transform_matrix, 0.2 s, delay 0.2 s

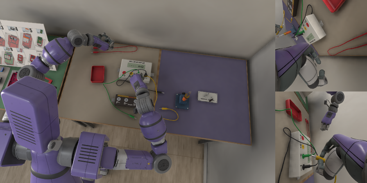R 516 -340 143, 63 -26 -73, 60 76 25, 0, tips 19 34 107, 19 55 108, 7 45 63, -10 43 56. L 745 -124 147, 86 -37 -35, 50 71 49, 10, tips 18 -29 107, 18 -65 108, 7 -43 74, -10 -40 66. Base. Camera 121 -371 1068, 33 4 -94, 14 -99 1
right matrix: -0.486 0.602 0.634 0.516 0.596 0.758 -0.263 -0.340 -0.639 0.250 -0.727 0.143; gripper: 0.000; thumb: 0.019 0.034 0.107; index: 0.019 0.055 0.108; middle: 0.007 0.045 0.063; ring: -0.010 0.043 0.056
left matrix: -0.068 0.501 0.863 0.745 0.597 0.713 -0.368 -0.124 -0.800 0.490 -0.347 0.147; gripper: 0.010; thumb: 0.018 -0.029 0.107; index: 0.018 -0.065 0.108; middle: 0.007 -0.043 0.074; ring: -0.010 -0.040 0.066
base: 0.000 0.000 0.000

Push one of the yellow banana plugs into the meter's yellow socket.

right matrix: -0.458 0.442 0.771 0.554 0.361 0.885 -0.293 -0.308 -0.812 0.144 -0.565 0.158; thumb: 0.020 0.050 0.098; index: 0.022 0.039 0.097; ring: -0.010 0.043 0.057
left thumb: 0.018 -0.028 0.107; index: 0.017 -0.065 0.108
